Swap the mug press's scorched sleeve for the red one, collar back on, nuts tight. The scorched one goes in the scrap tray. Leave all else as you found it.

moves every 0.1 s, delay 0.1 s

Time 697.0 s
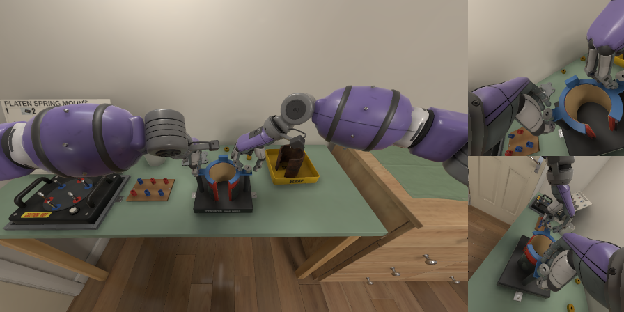C542 R511587335500600499400500498030t515524625i524569625m506569626r490540566e591536292 L471587334501600500533500406030t515476624i524431626m506430625r490460566e407535284 E500542

R499499500500447500500m500494500 L500501500499447501500i500506500m500505500e545500527
R499500499500463500500t500505500i500495500m500494500 L500500500499463501500t500496500i500505500m500505500
R500500500500485500500t500509498i499496499m500496498r500500499 L500500499499485501500t501492498i499504499m500503499
Rt502521493i498491497m500492496r500500497 Lt503477492i498510496m499509495r500500498
R500500500501501499500t503527489i498487495m500489494 L500500500500501500500t504469488i498514495m499512494r500500497
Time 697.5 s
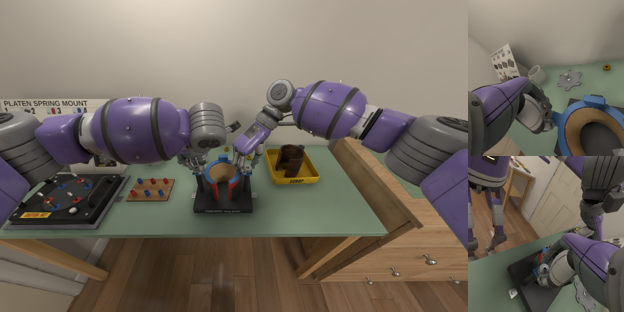C542 R511587335500600499415499448018t515530624i524564625m506563625r490540565e579538298 L471587334500600500576500435018t515471624i524438625m506437625r490460565e420536291 E500542

R500500500501519499500t503524491i498488496m500490496r500500497 L500500501500518500500t503472489i498514495
R500500500500541499500t503525491i498486496m500489496r500500497 L499499501500540500500t503470487i498515494m500512495r500500497e468491483
R500499500500550500500 L499499500500551500500t504471488i497513495m500511495r500500497
R500499500500549501500t503523491i498487496r500500497 L499499501500550500500t503473489i497512495m500510496
R500500500500545501500t503520493i498489497m499491497r500500497 L499500501500546500500t503476491i497511496m500509496r500499497e467495474
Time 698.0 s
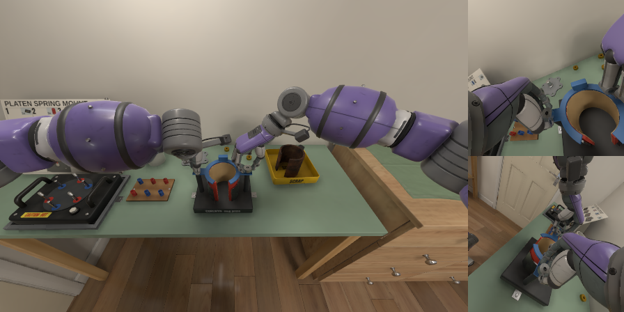C542 R511587335501600499401501510016t514531624i524563625m507562625r490540561e593536291 L471587334500600500522500403016t515469624i524438625m506438624r490460560e406533283 E500542

R500500500500542501500t503516494i498492497m499493497 L499499501500543500500t502479492i498510496m500507497
R499500500500541500500t503514496i499493498m499495498r500501497 L499499501500542499500t502481493r500499497
R499500500500541500500t502512497i499494498 L499500501500542499500t501482494i499509497m500506498
R500500500500542500500i499493498 L499500500500543499500r500499498
R500500501500543500500t503514496r500501499 L499500500500543499500t501479492i498511496m500507497
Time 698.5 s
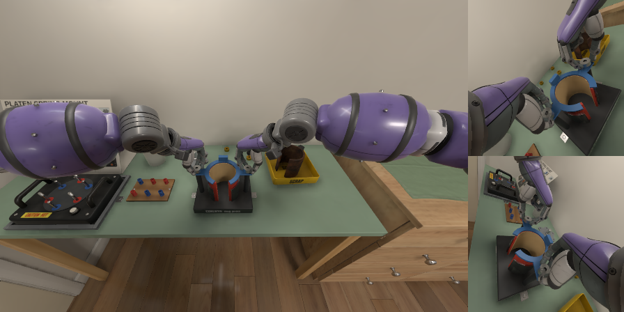C542 R511588335500600499435501576017t514530624i524564625m506562625r490541557e597531289 L471587334499600499448499415017t515469623i524438625m505437624r490458557e395532272 E500542

R500500501500543500500 L499500501500543499500m500508496r500499499e499497499
R499500501500543500500t503513496r500501499 L500500501500543499500t501479492i498512496m500509496r500499499
R499500501500544500500 L500499501501543499500t501477491i498514495m500510496e510514510
R500500501500548500500 L500499501500547499500t501475490i498515495m500511496e517522516
R500500501500553500500t502511497i499495499m500497499 L500499501500552500500t501481493i498511496m500508497
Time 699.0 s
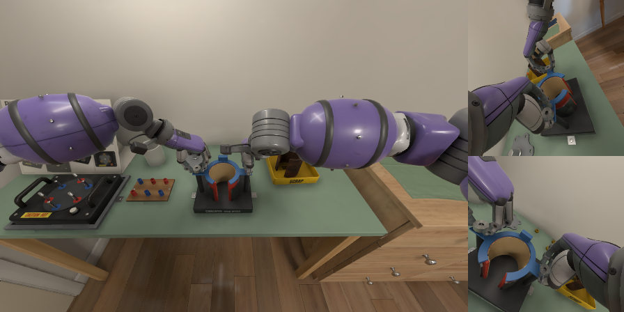C542 R511587335499600500511500599017t515530624i524563625m506562625r490543556e583533296 L471587334500600500402500479016t514468623i525438625m505437624r490457556e399537276 E500542

R499500501500554499500t501504499i500498499m500499499e451499519 L500499501500554500500t501493498i499503499m500503499
R500500501499549499500t501500500i500501500m500501500e454488515 L501499501500549500500t501501500i499499500m500500499
R500499501500512499500t501499500i500502500m500502500 L500499500500512500500t501502500i500498500m500499500
R500499500500470499500t502499500i500503500m500502500e523488493 L500500500501470500500t500502500i500498500m500498500
R501500499499450499500t501500499i500504500m500503500 L500500499501450501500t499501500i500498500m500497500
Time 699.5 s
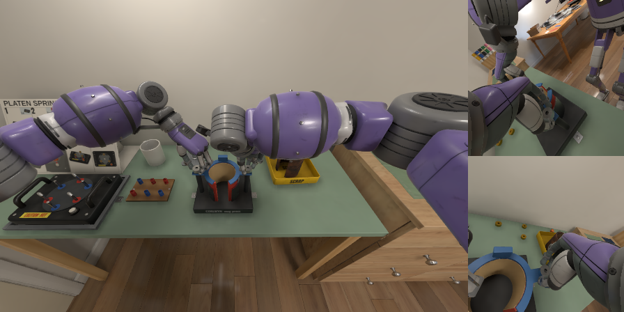C542 R511587335500600501546500589022t514527625i524564625m506564625r490543556e573529300 L471587334500600500401500516021t516471623i525435625m505436624r490457556e405539281 E500542

R501500499499447500500t501497499i500505500m500505500r500499502e543493482 L500500499500447500500t499503500i500497500m500497500
R501501500500450500500t501496500r500499505 L500500501500450499500
R501500500500454500500m501503500r500499506 L500499500501454499500t500502500i500498500r500501501
R500500500499455500500r500499506e527498483 L500500499500456500500t500502500i499499500m501499500r500501505
R500500500499455501500r500499505 L501500499500456500500t500502501i499499500m501498501r500503506
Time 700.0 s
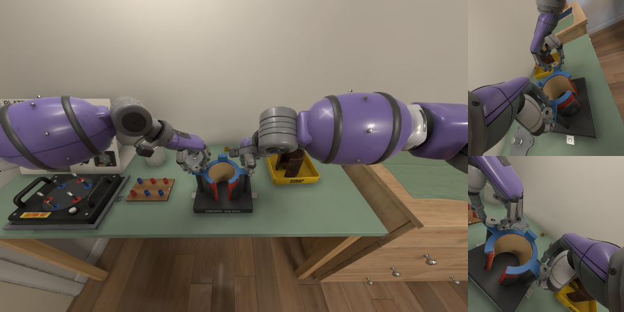C542 R511587335501600500460501592031t515523624i524569625m506569625r490541562e593528291 L471587334499600500426499433027t515474623i524432625m505433624r490458557e395535271 E500542

R501500500499456501500t500501500r500499504 L501500501500457500500r500502507
R501501501500457501500t500501500m500501500 L501500501501457499500i500499500r500501505
R500499502500460501500 L500499501501459499500r500500504
R500500502500462501500r500500501 L499500501500461500500m500499500
R500500501500458501500e492521506 L500500501500458500500
